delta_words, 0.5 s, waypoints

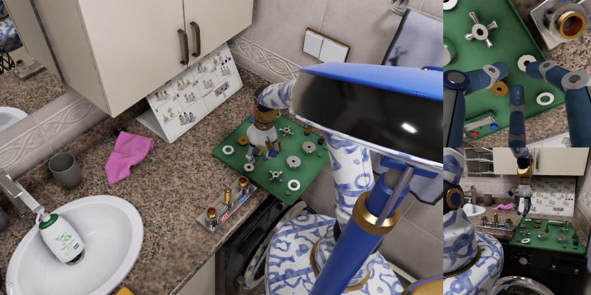R 131 969 765, 0 100 -1, -97 0 24, 24, tips 0 -20 147, 17 10 147, -17 10 147. Base. Camera 1071, 1 77 64, 100 -1 0

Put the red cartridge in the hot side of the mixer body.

R right 83 down 16 away 104 tipaway 0 open 1t500500500i500500500m500500500
